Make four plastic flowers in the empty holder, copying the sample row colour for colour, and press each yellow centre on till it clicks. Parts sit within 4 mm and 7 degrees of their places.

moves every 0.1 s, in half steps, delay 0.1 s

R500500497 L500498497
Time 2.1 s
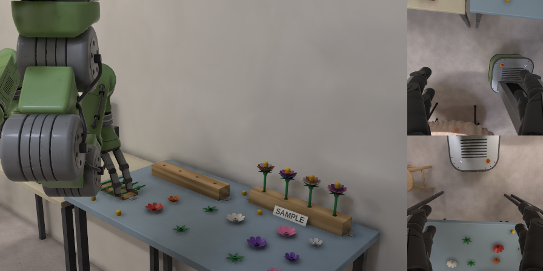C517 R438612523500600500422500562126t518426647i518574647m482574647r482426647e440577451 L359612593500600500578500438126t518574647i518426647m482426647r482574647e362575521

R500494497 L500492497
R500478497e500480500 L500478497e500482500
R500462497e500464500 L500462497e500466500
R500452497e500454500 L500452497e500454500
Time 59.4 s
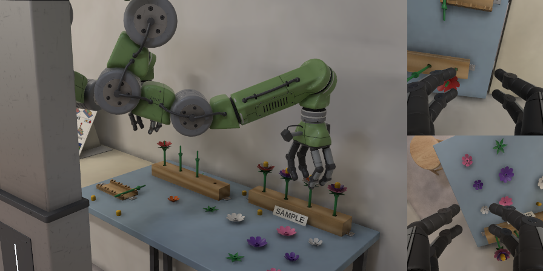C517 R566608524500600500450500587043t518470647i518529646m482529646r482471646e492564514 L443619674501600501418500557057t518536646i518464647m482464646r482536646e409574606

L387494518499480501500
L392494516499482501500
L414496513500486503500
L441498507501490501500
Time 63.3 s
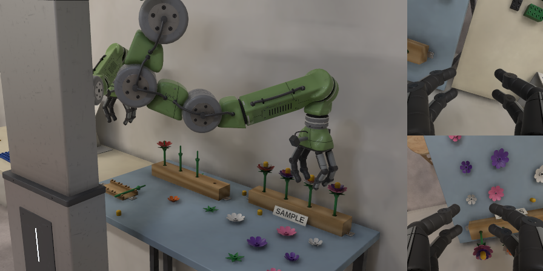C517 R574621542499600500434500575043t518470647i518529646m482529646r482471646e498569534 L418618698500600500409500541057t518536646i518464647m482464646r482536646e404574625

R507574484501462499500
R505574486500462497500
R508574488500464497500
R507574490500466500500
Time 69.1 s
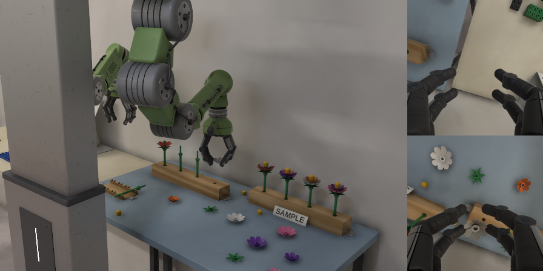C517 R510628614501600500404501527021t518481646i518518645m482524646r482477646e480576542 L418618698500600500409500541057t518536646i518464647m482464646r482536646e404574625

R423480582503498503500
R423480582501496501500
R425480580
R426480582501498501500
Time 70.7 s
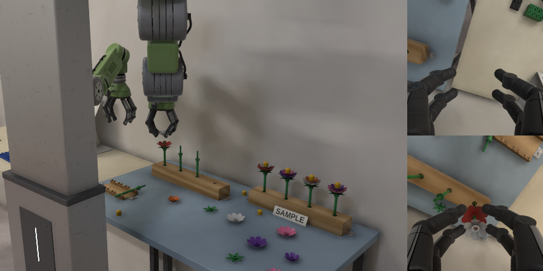C517 R462621666500600500402500521021t518481646i518518645m482524646r482477646e470563589 L418618698500600500409500541057t518536646i518464647m482464646r482536646e404574625

hold
hold
hold
R503500497
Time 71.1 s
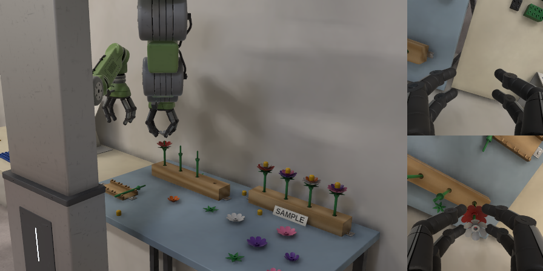C517 R462621666500600501402500521021t518481646i518518645m482524646r482477646e470563589 L418618698500600500409500541057t518536646i518464647m482464646r482536646e404574625

hold
R501498496
hold
hold
Re500484506
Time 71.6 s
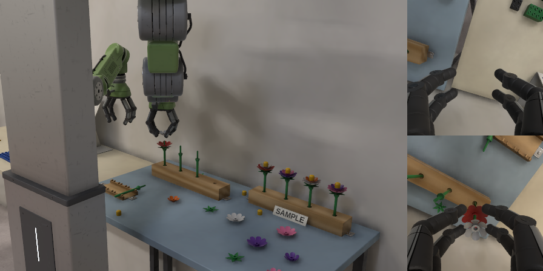C517 R462622666500600501402500521021t518481646i518518645m482524646r482477646e470563589 L418618698500600500409500541057t518536646i518464647m482464646r482536646e404574625

hold
hold
hold
hold
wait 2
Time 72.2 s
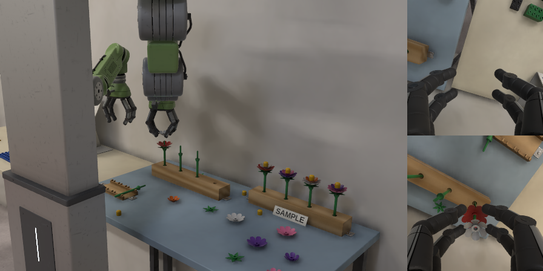C517 R462622666500600501402500521021t518481646i518518645m482524646r482477646e470562589 L418618698500600500409500541057t518536646i518464647m482464646r482536646e404574625

hold
R503514497e502514504
R503528497
R503532497
R501522499
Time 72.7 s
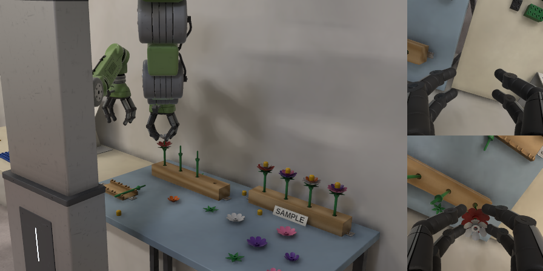C517 R463626666500600500402500521021t518481646i518518645m482524646r482477646e470564589 L418618698500600500409500541057t518536646i518464647m482464646r482536646e404575625

R501518496
R501514496500500500500
hold
hold
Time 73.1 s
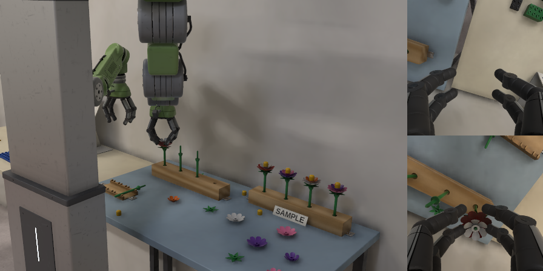C517 R463629666500600500402500521021t518481646i518518645m482524646r482477646e470565589 L418618698500600500409500541057t518536646i518464647m482464646r482536646e404575625

hold
hold
hold
hold
R500498494
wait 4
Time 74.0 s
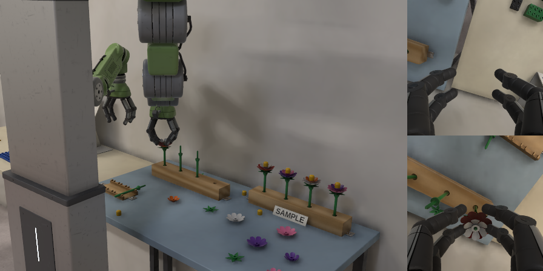C517 R463629666500600500402500521021t518481646i518518645m482524646r482477646e470566589 L418618698500600500409500541057t518536646i518464647m482464646r482536646e404575625

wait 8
Rt500499500i500501500m500495499r500505499
Rt500496500i500505501m500499499r500501499
Rt500492501i500510502m500504500r500496500
Rt500491501i500511501m500505500r500494500
Ri500508501m500505501r500494501
Rr500496500
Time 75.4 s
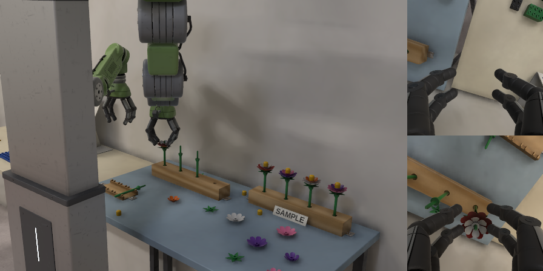C517 R463629666500600500402500521039t518472647i518527646m482527646r482473646e470566589 L418618698500600500409500541057t518536646i518464647m482464646r482536646e404575625

Rr500499500
hold
R500496497
R500494497
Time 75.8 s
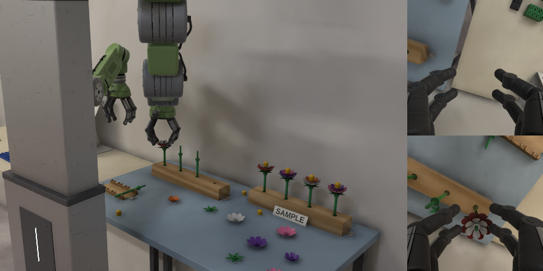C517 R463629666500600500402500521043t518471647i518529647m482530647r482470647e470566589 L418618698500600500409500541057t518536646i518464647m482464646r482536646e404575625

R504478496500504500500
R510454493500512500500
R531450482500524500500
R560470463500534500500
